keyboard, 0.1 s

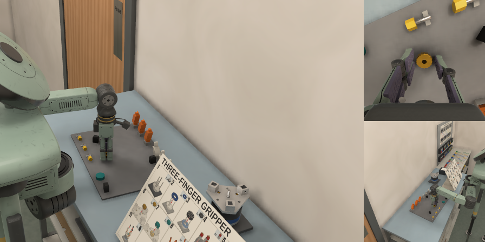R -202 983 1345, 0 100 0, -11 0 99, 39. Base. Camera 1014, 5 52 85, 100 -9 0

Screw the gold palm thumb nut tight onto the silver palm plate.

> x22
